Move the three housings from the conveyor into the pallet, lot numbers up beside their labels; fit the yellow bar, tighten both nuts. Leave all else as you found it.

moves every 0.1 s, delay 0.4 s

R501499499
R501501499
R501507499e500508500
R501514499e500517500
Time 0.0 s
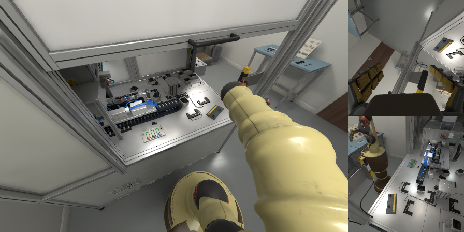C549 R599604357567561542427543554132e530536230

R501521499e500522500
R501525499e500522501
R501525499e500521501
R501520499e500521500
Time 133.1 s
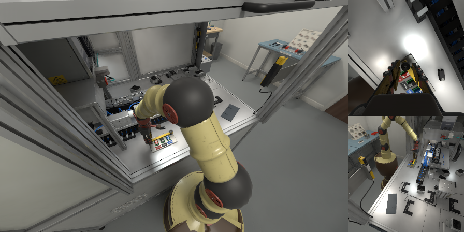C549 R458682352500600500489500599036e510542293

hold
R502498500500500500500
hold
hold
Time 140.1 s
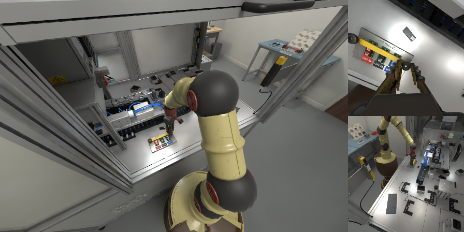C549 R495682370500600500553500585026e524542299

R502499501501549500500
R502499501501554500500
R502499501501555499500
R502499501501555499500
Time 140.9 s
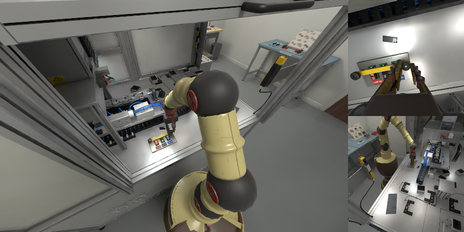C549 R495682370500600500600500509026e524542299

R502499501501555500500
R502499501501555499500
R502499501501555499500
R503499501501556500500
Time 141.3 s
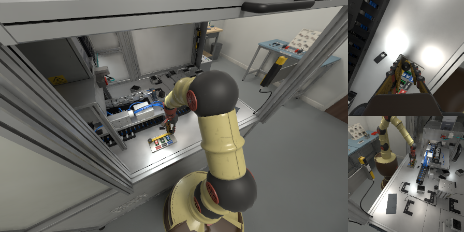C549 R495682370500600500576500435026e524542299

R503499501501544500500
R502499501500522500500
Re497497505
hold
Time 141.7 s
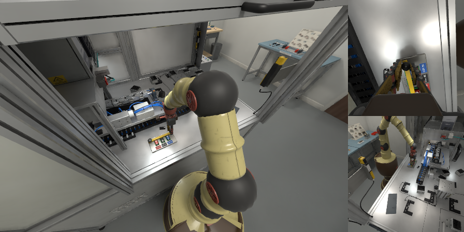C549 R495682370500600500496500400027e524542299

hold
hold
R503498501501501499510
hold
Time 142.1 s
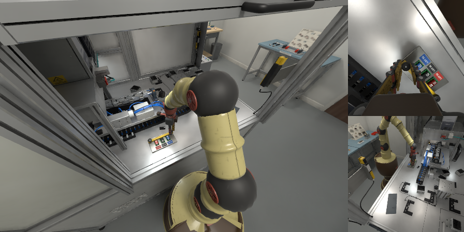C549 R495682370499600499478499402026e524541299

hold
hold
hold
hold
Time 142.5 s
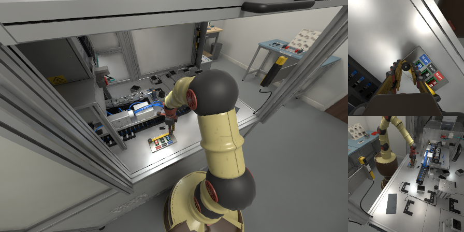C549 R495682370500600500478500403026e524541299

R501499499
hold
hold
hold
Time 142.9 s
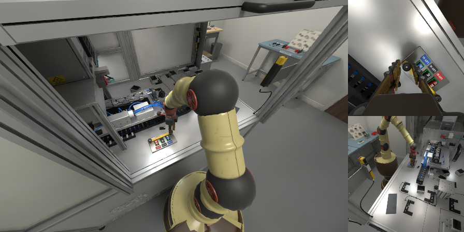C549 R495682371500600500477500403036e523541299

hold
R501498500500500500506
hold
R501499499
hold
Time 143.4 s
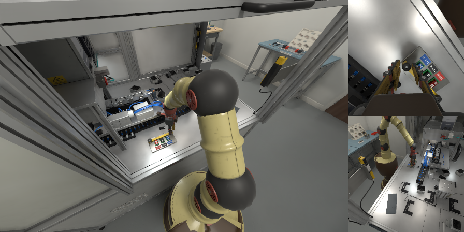C549 R495682370500600500477500403036e523541299

hold
hold
R501492500
R501482500
R507472499502500500500
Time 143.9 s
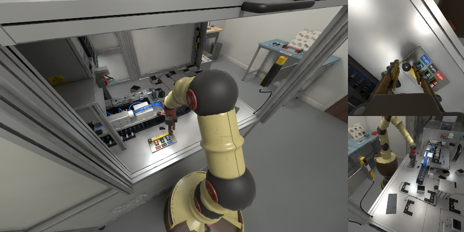C549 R495682370501600500477500403042e523541299

R517466498505500500500
R529466497508500500540
R539472497510500500540
R545478497512500499540
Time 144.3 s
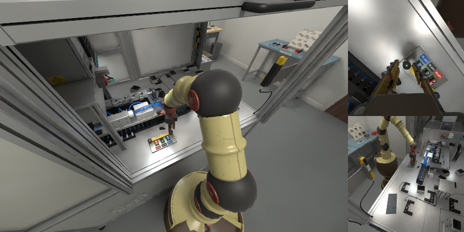C549 R496676370501600501477501403042e525539294

R547480497513500498540
R546480497513500498540
R546479497513500498540
R545480497512500498540
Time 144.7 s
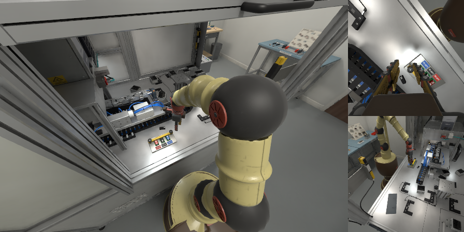C549 R514663370500598519477518404042e533534277

R542481497512500498540
R536484498510501499534
R527488498507501499500
R518492499504500498500
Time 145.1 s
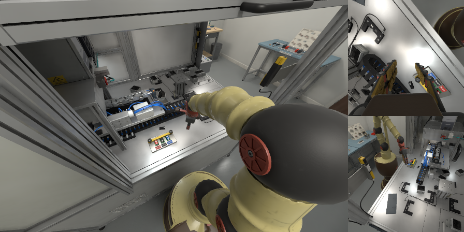C549 R531655369502594535478534409066e537533258

R511495499503500498500
R506497499
hold
hold
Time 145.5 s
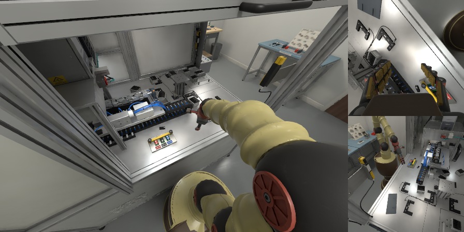C549 R542650369503589546478545414100e536533249

hold
hold
R501498499
hold
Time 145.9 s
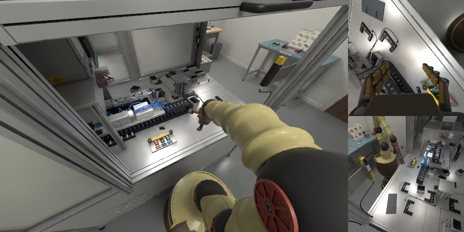C549 R544650368504588547478546414100e536533247

hold
hold
hold
hold
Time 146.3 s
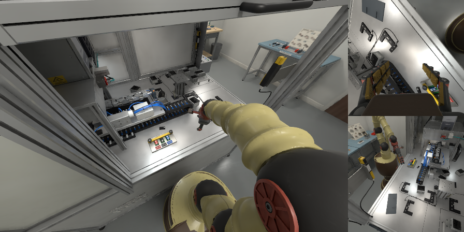C549 R544649368504588547478546414100e536533247

hold
hold
hold
hold
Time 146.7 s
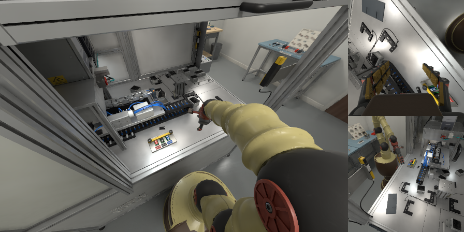C549 R544649368504588547478546414100e536533247

done
